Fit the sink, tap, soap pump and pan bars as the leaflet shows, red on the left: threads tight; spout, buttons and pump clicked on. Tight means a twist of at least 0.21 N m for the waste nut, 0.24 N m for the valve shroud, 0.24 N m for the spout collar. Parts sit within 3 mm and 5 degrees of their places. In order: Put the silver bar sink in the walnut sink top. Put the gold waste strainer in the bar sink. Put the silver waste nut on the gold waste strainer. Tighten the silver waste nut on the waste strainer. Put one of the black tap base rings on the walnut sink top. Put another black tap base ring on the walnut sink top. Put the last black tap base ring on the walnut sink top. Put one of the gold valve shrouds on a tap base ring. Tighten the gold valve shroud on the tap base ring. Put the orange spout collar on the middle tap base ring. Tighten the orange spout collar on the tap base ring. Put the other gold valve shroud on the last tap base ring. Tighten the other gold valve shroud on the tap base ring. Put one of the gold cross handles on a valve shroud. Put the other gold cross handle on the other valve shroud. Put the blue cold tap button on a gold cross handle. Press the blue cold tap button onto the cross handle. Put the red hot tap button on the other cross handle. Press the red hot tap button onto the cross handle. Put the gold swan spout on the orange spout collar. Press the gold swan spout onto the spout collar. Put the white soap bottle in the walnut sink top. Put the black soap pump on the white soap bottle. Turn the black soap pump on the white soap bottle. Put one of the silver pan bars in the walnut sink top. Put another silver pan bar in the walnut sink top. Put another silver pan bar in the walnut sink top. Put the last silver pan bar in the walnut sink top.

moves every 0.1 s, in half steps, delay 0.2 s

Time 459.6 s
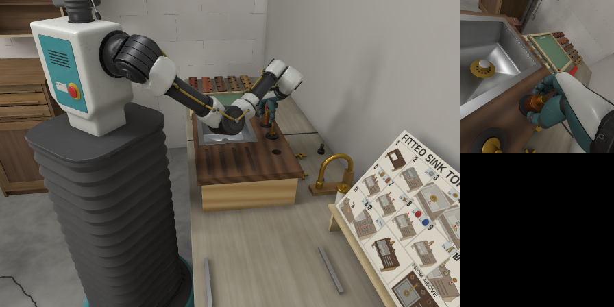C533 R540654556499600499444500583036t515521625i524573625m506572625r490540566l479539560e497622486

hold
hold
R497498500500500500500
R497498500t500506500i500495500m500495500
R497498500500502500500
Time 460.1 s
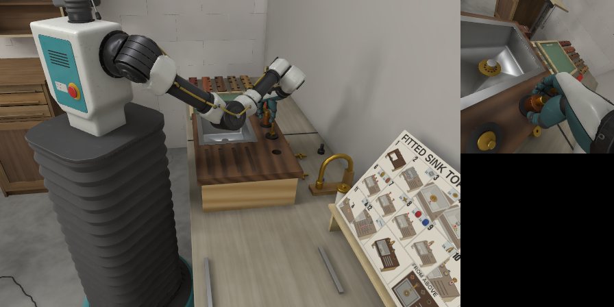C533 R540654555498600500439499579036t515521625i524573625m506572625r490540566l479539560e498619489

R496498498500506500500t500506500i500495500m500495500
R496498498500520500500t500505499i499498500m500499500
R497498500499540498500t501513497i499495499m500496498r500500498l500500498
R499498498499568498500t503520494i498491497m499492496r500500497
R497498500499592498500t504521494i498490497m499490496r500500497l501500497
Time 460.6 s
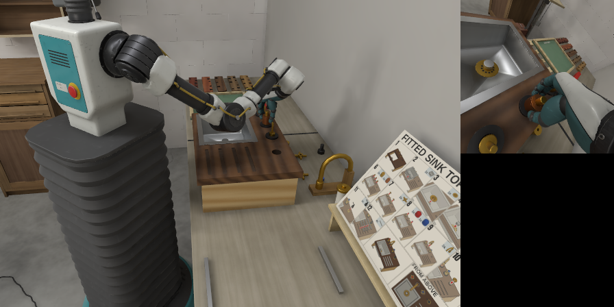C533 R540654555498600500446499584030t514524625i524569626m506569626r490540566l479539559e497620487

R497496500499606498500t503521494i498489497m499489497r500500497
R496496501499610498500i499488497r500500497l501501497
R496496501500608500500m500490497r500500497
R496496501500610500500r500500497l500500498
R498496501499610498500r500501497l500500498
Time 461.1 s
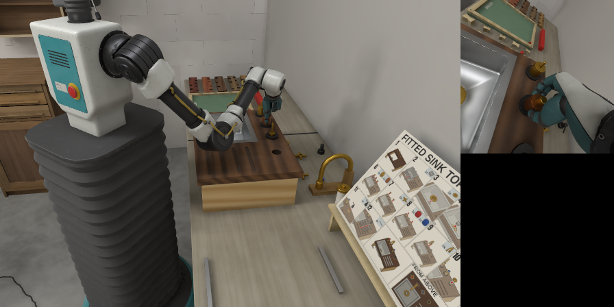C533 R540654555499600499514501599028t515526624i524569625m506568625r490540562l479539556e488632477

R498496501497610500500
R498496501497610500500
R498496501497610500500t503521494r500501498l500501498
R498496501494610499500
R498496501494610499500
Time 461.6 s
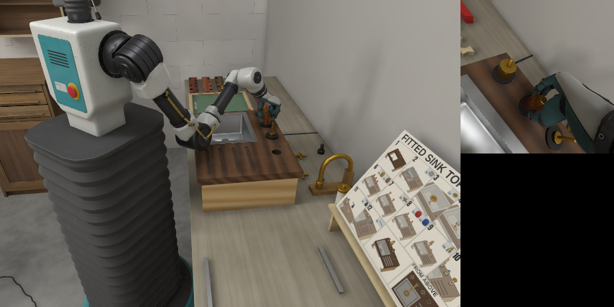C533 R540655555498600501592501540028t514525625i524568625m506568625r490541558l479540553e470638489

R498496501497610500500r500501499l500501499
R498496501497610500500
R498496501497610500500
R497496500496602501500
R499494498497570500500
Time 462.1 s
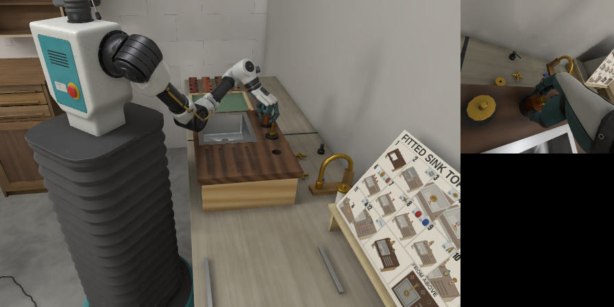C533 R539655555499600501587501451028t513525624i524568625m506568625r490542556l478542551e466630508

R499494498498530501500t505522494r499501500
hold
hold
R499496498500498503500t504517496i498492499m500493498
R499496498500494503500t501506499i499497499m500498499
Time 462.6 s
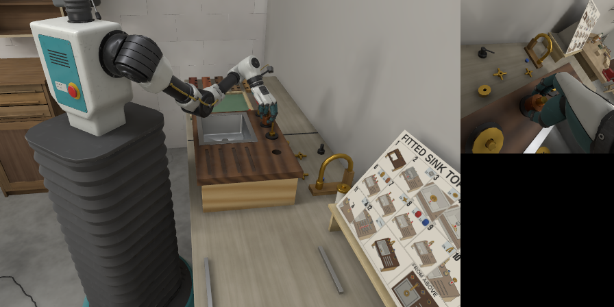C533 R539655555499600500561500421028t514525624i524568625m506568625r490543556l478542551e471620516

R499496498500480500500t499499500i500501500m500501500
R497496500500460500500t499497500i501503500m500503500
R497496500501432502500t499497500i501504500m500504500
R497496500501408502500i500502500
R496498498500394500500
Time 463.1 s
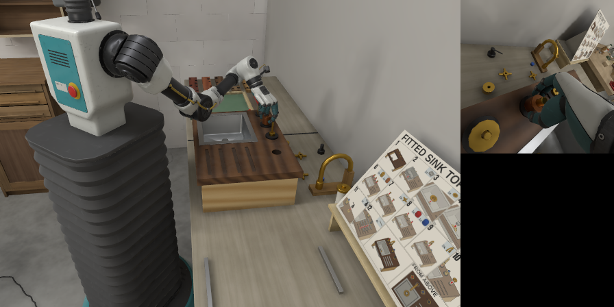C533 R540654556499600500575501434033t513522625i524570625m506570625r490543556l478542551e470623514

R496498498502392499500t501499500r500500502l500499501
R496496498502392499500t501500500r500500504l501498505
R499496498503392500500i500501500r500499504l500499504
R497496500501390502500t501501500r501496505l501498504
R498496501501390502500r500497504l501499504
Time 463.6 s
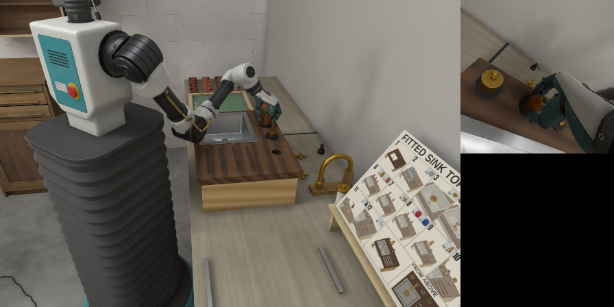C533 R540655555499600500600501507037t514520625i524572625m506572625r490543558l478540552e465636499

R497496500502392499500r500499505l501499504
R497498500503392500500
R497498500501392502500
R497496500501392502500
R497496500502392503500l500500501
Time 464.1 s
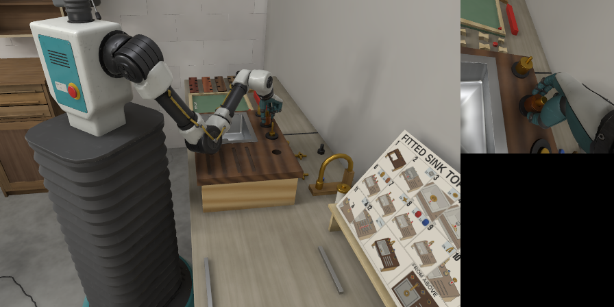C533 R540655555499600499546501589036t514521625i524573625m506572625r490540566l479539559e479637481

R499496498502390503500
R499494498502390503500
R499494498501398502500
R496494501501432502500
R496494501501470502500
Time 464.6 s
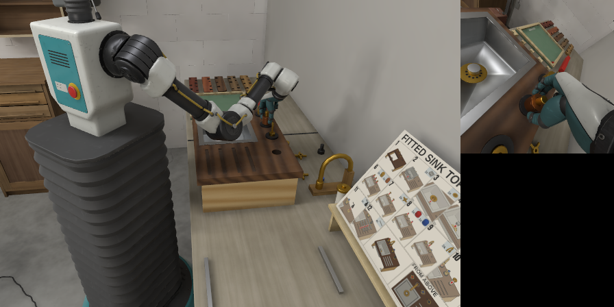C533 R540655555499600499457500590036t514521625i524573625m506572625r490540566l478539560e495625482

hold
hold
hold
hold
R497498500500502500500t500507500i499494500m500495500
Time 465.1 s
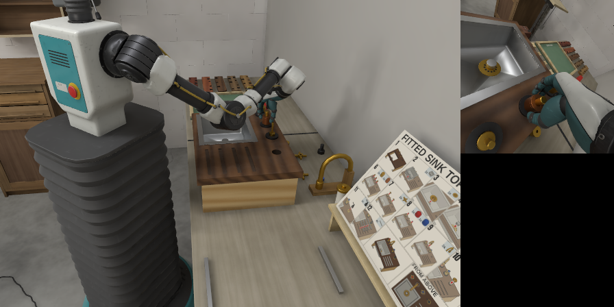C533 R540654555498600500438499579036t515521625i524573625m506572625r490540566l478539560e498619489

R497498500499508498500i499490500
R496498498499522498500t500507500i500495500m500495500
R496498498499540498500t501506498i500498499m500499499
R498498497499568498500t502514496i499496498m500496498r500500498l501501498
R497498500500592500500t504521494i498491498m500492497r500500497
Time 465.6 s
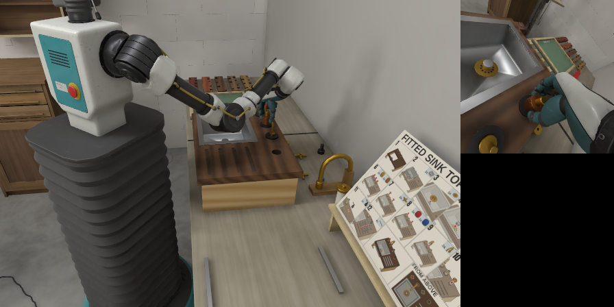C533 R540654555499600499446500584030t513523625i524568626m506569626r490540566l478539560e497621487

R496498501500604500500t504522494i498489497m500490497r500500497l501500497
R496496501500608500500r500500497l501500497
R496496501499608498500r500500497
R497498502497610500500r500500497l500500498
R497496502497610500500r500500497l500500498
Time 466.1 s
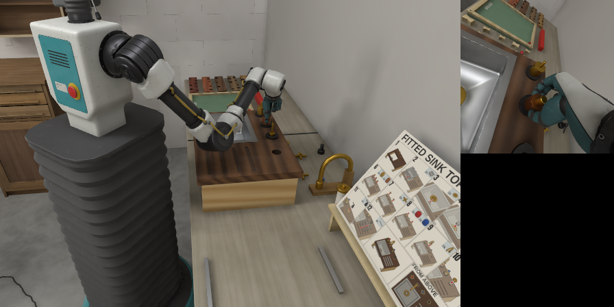C533 R540655555498600500523500597028t514526624i524569625m506569625r490540562l479539556e488632477

R497496502497610500500
R498496501496610498500r500501497l500501498
R498496501496610498500
R498496501497608500500
R498496501497610500500r500501499l500501499
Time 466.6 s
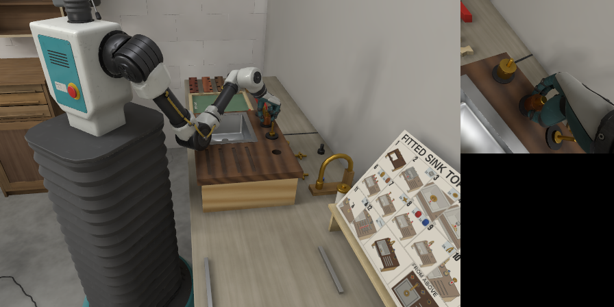C533 R540655555498600500588502548028t514525625i524569625m506568625r490540559l479540553e470638490

R498496501497610500500
R498496501496610501500
R498496501496610501500r499501499l500501499
R498496501496602501500
R499494498497568500500
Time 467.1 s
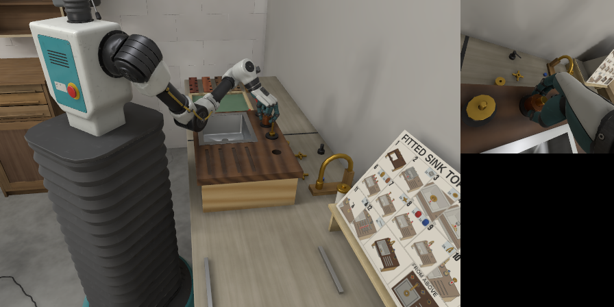C533 R539655555498600501587502450028t514525625i524568625m506568625r490541557l478541552e466630508

R499494498497530500500
hold
hold
hold
R499496498t503511498i499495499m500496499
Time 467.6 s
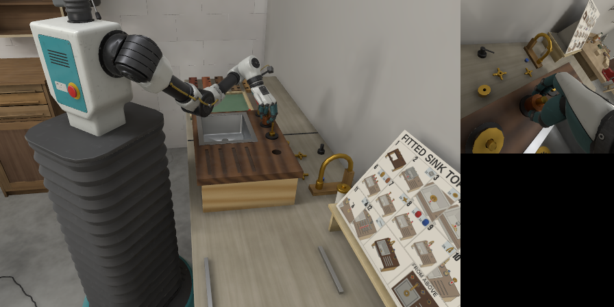C533 R539655555499600500561500421028t513525625i524568625m506568625r490542556l478542551e472620516

R499496498501494502500t499500500i500499500m500500501
R499496498501478502500t500498500i500502500m500502500
R497496500500460503500t500497500i500504500m500504500
R496498501498432501500
R496496501500408500500i500501500
R496498498502394499500t500498500
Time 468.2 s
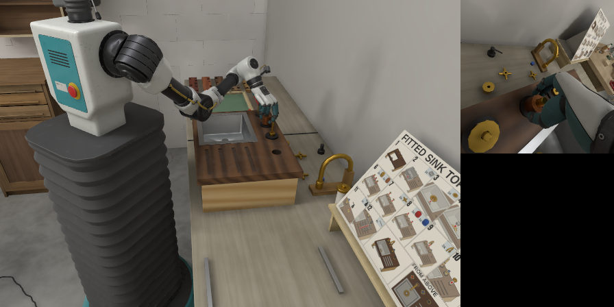C533 R540655555498600500574501433035t513521625i524571625m506571625r490542556l478542551e470623514

R498496497503392500500t501499500r500498503l500500502
R496496498503392500500t501500500r500498506l501498505
R497496500502390499500i500501500r500500505l501497505
R497496500502390499500r500500503l501498504
R498496501500390500500t501501499r500500502l500500503
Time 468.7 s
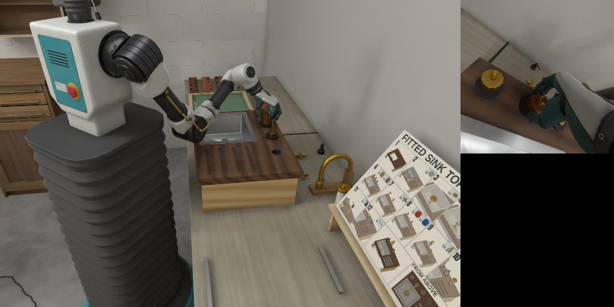C533 R540655555498600500599502516037t514520625i524571625m506572626r490540560l478541554e466636498

R498496501501390502500r500500502l500500502
R497498500501392502500r500500502l500500502
R496496498502392503500r500500502
R497496500502392503500r500500502
R497494500502390503500l501500501
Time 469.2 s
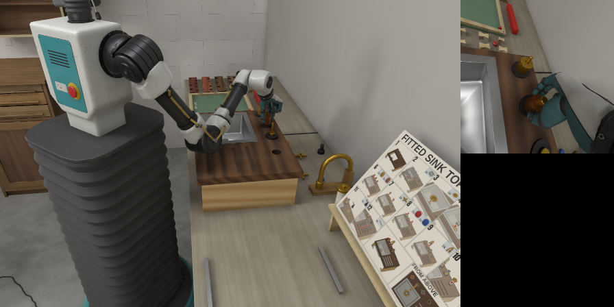C533 R540655555499600499546501589036t515521624i524572625m506572626r490540564l478539559e479637481

R499496498501390502500
R499496498501390502500
R500496500502398503500
R496494501502432503500
hold
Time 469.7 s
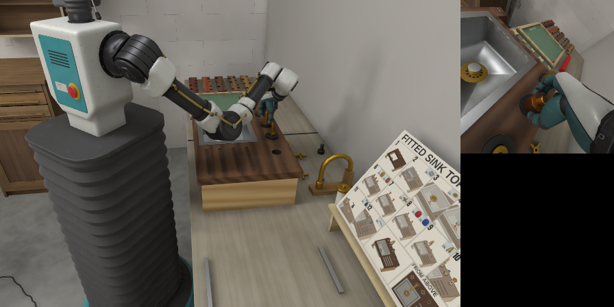C533 R540655555499600499457501590036t515521624i524572625m506572626r490541566l479539560e495625482

hold
Rt500500501
R499496498500500500500
hold
hold
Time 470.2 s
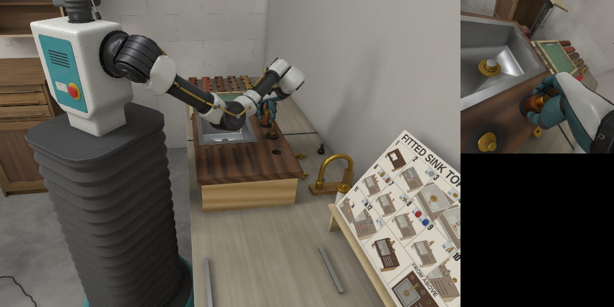C533 R539655555498600500439499579036t515521624i524572625m506572626r490541566l479539560e498619489

hold
R496496498502502499500t500507499i500490500m500495499
R496496498502506499500
R496496498500520500500t500501500i500495500m500495500
R497496500499540498500t501502499m500501500
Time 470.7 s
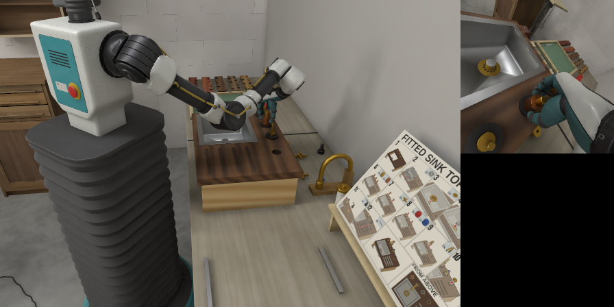C533 R540655555498600500439499580031t514523625i524569626m506570625r490541566l479539560e498619489

R499498498499568498500t502511498i499495498m500498499r500500499l500500499
R498498497500592500500t503519496i498492498m500494498r500500497l500500497
R496498498500606500500t502516497
R496498501502608499500t502515496i498490497m500492497r500500497l501500497
R497498502502608499500t503516496i498488497m500491497r500500497l501501498
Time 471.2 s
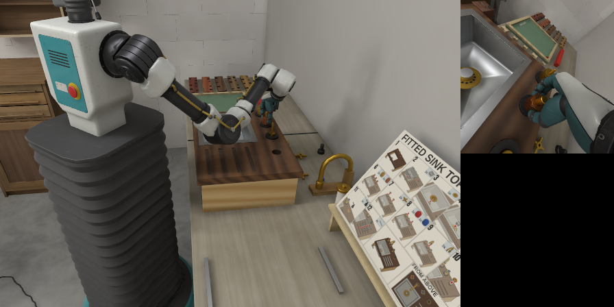C533 R540655555499600500478500597029t514525624i524568626m506569625r490541564l479539559e494627479

R498496501502610499500t503519495i498487497m500491497l501501498
R497496500500610500500i498488497r500500497l500500498
R497498500500610500500l500500498
R497498500499610498500r500501497l500500498
R497498500497610500500
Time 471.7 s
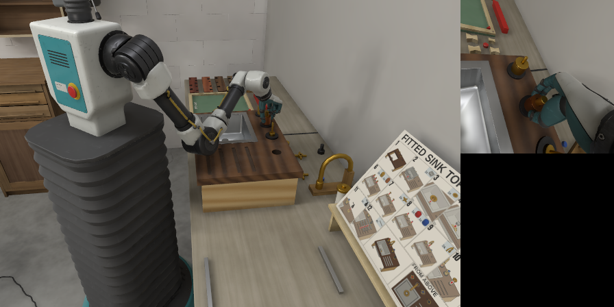C533 R539655555499600502571499571028t514525624i524568626m506568625r490540560l479540554e476638481

R497498500497610500500r500501498l500501498
R498498501499610498500
R497498500499608498500
R497496500500608500500r500501499l500501499
R497496500500610500500
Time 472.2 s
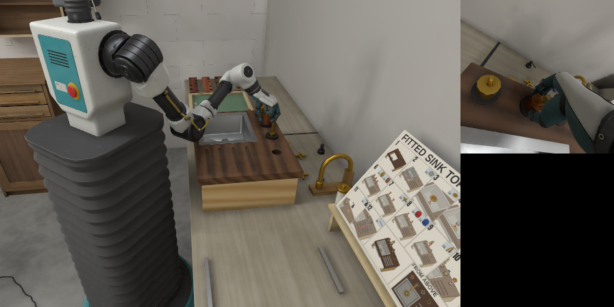C533 R539655555501600502599499485028t513525624i524567626m506568625r490541557l478541552e464635500

R497496500500604500500
R499496498499568498500
R499496498499530498500t505520495r499501500
hold
hold
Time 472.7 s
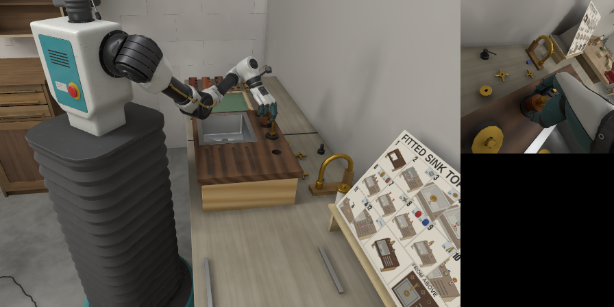C533 R540655556502600500562499421028t513525624i524567626m506568625r490542556l478542551e470621515

hold
R497496500500498500500t502510498i499494499m500496499
R497496500500494500500t499500500i500501500m500501500
R497496500500480500500t500498500i500502500m500502500
R497496500500462503500t500496500i500504500m500504500
R497498500500432503500
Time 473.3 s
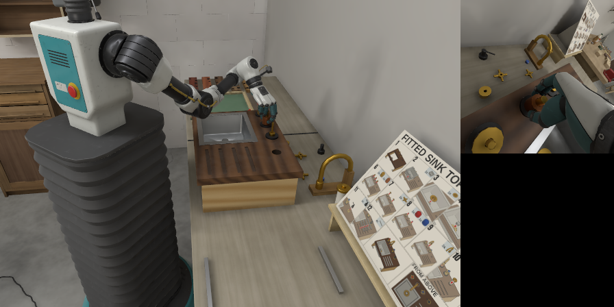C533 R539655555502600500562499422029t514524625i524568626m506569625r489543556l478542551e470621516

R499496498500408503500
R498496497498394501500t501500500i500502500r500500503l500499501
R496496498499392498500r500500504l501498505
R496498501499390498500t501501500i500500499r500499504l501498504
R497496500500392500500r501498506l501499506
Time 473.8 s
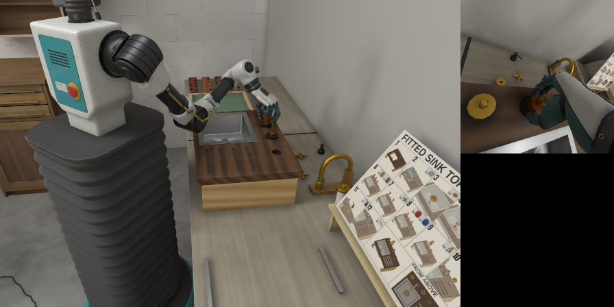C533 R540655555500600500595500470037t514520625i524572626m506573625r489543557l478542551e465632505

R497496500500390500500r501498504
R497496500500390500500r500498503l500499504
R497496500500390500500r500500502l500500502
R497496500500392500500r500500502
R497498500501392502500
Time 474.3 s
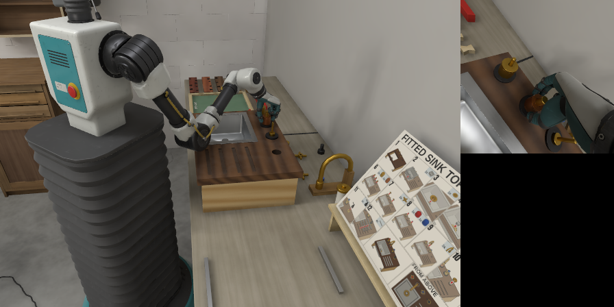C533 R540655555501600499581500559036t515521625i524572625m506573625r490540564l479539559e470639487

R497498500500390503500
R499496498500392503500
R499494498500392503500
R499496498500392503500
R497494500501396502500
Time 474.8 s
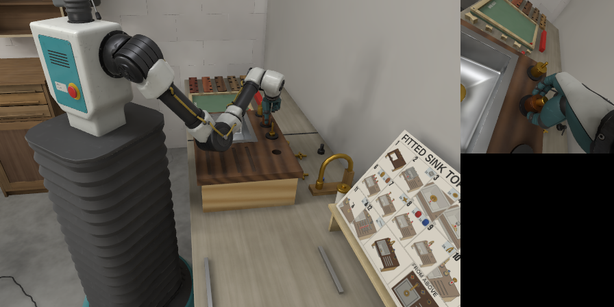C533 R539655555501600499502501600036t515521625i524572625m506573625r490540566l478539560e489631477

R496494501501432502500
R497494500500470500500
hold
R498496497
hold
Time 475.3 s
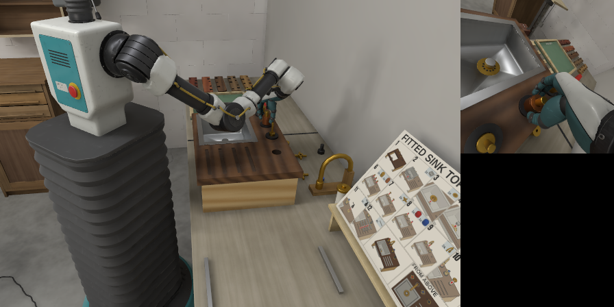C533 R539655556500600500440500580036t515521625i524572625m506573625r490540566l478539560e497620488

hold
R498496501500502500500t500506500i500495500m500494500
R498496501500506500500i500490500m500490500
R497496500500520500500t500505500i500496500m500495500
R496498498500540500500t500505499i499500500m500499499
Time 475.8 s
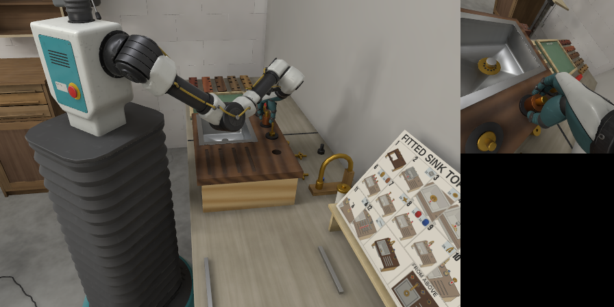C533 R540655555500600500439500580031t515523625i524570625m506570625r490540566l478539560e497620488

R498498497500568500500t501514497i498498499m500497498r500500498l501500498
R496498498500592500500t503520495i498493498m500493497r500500497
R496498501502606499500t503521494i499490497m500491496l501500497
R496496501502608499500i499488497m500489496r500500497
R497496502502608499500t503520494r500500497l500500498
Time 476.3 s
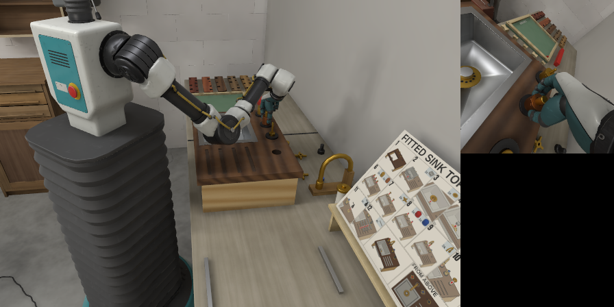C533 R540655555500600499487501599028t514526624i524569625m506569625r490540564l479539558e493627479

R497496502500608500500r500500497l500500498
R497496502499610498500r500500497l500500498
R497496502499610498500
R497496502499610498500t504521494r500501497l500501498
R498496501499610498500
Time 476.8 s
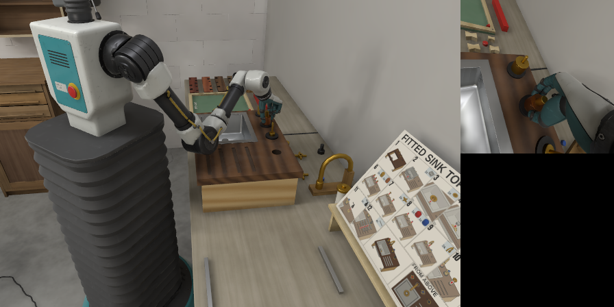C533 R540655555500600500571500570028t514525624i525568625m507568625r491540560l479540554e476638482

R498496501499610498500
R498496501500610500500m499491497r499501499l500501498
R498496501500610500500
R498496501498610501500
R498496501497610500500t505522494r500501499
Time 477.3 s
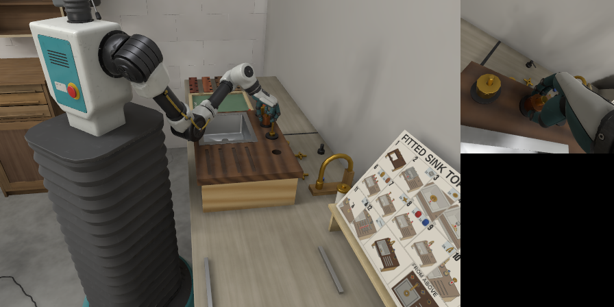C533 R539655555500600501599500486027t514525624i525568625m506567625r490541557l478541552e464635500

R498494501497604500500
R497494500497570500500
hold
hold
hold
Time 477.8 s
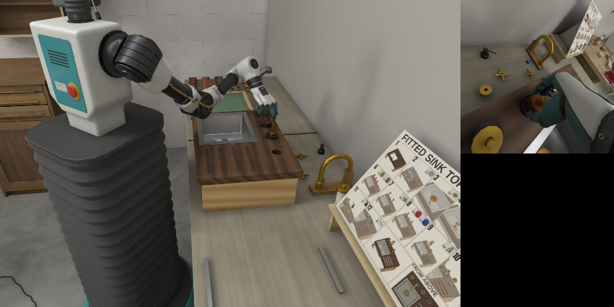C533 R539655555501600500563499423027t514525624i524568625m506568625r490542556l478541551e471621515

Rt504517496i498493498m500493498
R500496500500494500500t501506499i499497499m500498499
R500496500500480500500t500499500i500501500m500501500
R497496500500460500500t500497500i501503500m500503500
R497498500498432501500t500497500i501504500m500504500
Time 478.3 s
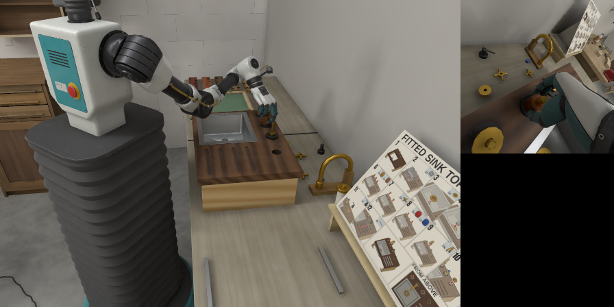C533 R540655555501600500563500422029t514524625i524568625m506568625r490542556l478541551e471620516

R497498500498408501500
R496496498500394500500i500501500m500501500
R496496498500392500500r500499502l500499501
R496496498500390500500i499500500r500497503l501497503
R497496500499392498500t500501500m501500500r500499506l501498505
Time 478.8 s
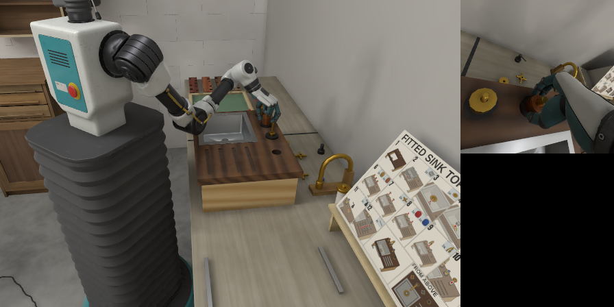C533 R540655555500600500598500479036t514521625i525572625m506572625r490542556l478541551e465632505

R497496500500392500500r500499504
R497498500500390500500r500500503l500500502
R497496500500390500500r500500502l500500502
R497496500500392500500r500500502
R497496500501392502500m500501500r500500502
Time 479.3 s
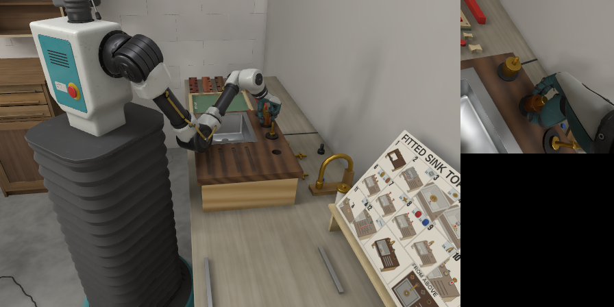C533 R540655555501600499575500566035t514521625i524572625m507572625r490540562l479539556e471639487

R497498500500392503500r500500502l500500502
R497498500500392503500r500500502
R497496500500392503500
R499494498500392503500
R499494498501398502500
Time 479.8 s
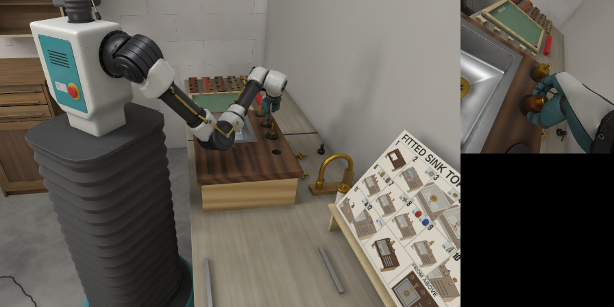C533 R540655555501600500493501600036t514521625i524572625m507573625r490540565l478539559e489631477

R497494500501432502500
R496496501500470500500
R496496498
hold
hold
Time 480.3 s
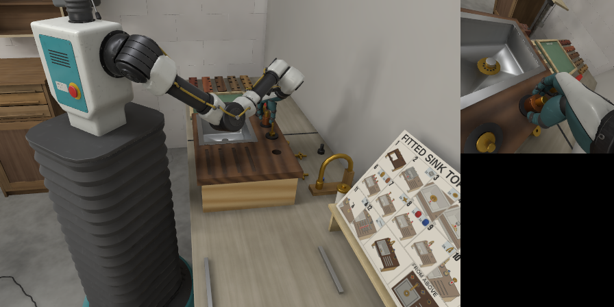C533 R540655556500600500439500579036t514521625i524572625m507573625r490540566l478539559e497620488

hold
R498496501500502500500t501506499i500495500m500494500
R498496501500506500500i500490500m500490500
R497496500500520500500t500505500i500496500m500495500
R498496497500540500500t500507499m500498499
R498498497500568500500t502523493i498492497m499492496r500500498l501501498
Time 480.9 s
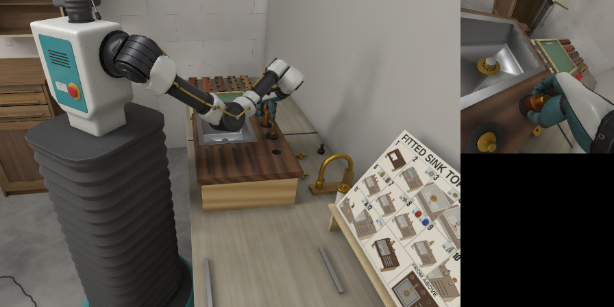C533 R540655556500600500440500580030t515523624i524569626m507568626r490540566l478539559e497620488

R499498498500592500500t505535486i497484495m499484493r500500497
R497498500502606499500t505538484i497481494m499482492r500500497l501501497
R496496501502608499500i497479493m499480491r500500497
R497496502502608499500m499481492r500500497l500500498
R497496502500610500500r500500497l500500498
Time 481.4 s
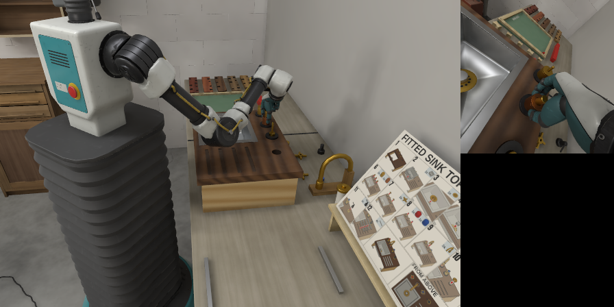C533 R540655555500600500496500600027t515527624i524569625m506568625r490540563l479540557e490630477

R497496502499610498500t505537484r500500497l500500498
R498496501499610498500
R498496501499610498500r500501498l500501498
R498496501500608500500
R498496501500610500500
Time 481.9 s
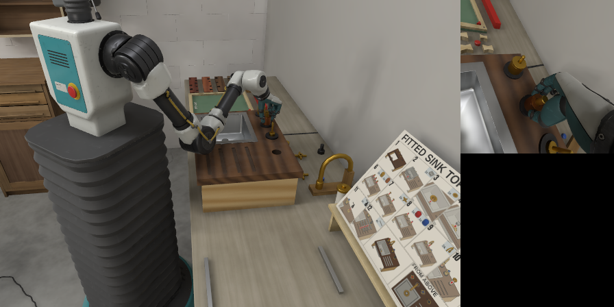C533 R539655555500600500571500570026t514526624i524568625m505567625r490540559l479540554e472639486

R498496501497610500500r499501498l500501498
R498496501497610500500
R500496500497610500500
R500496500500610500500r500502499
R500494500500602500500
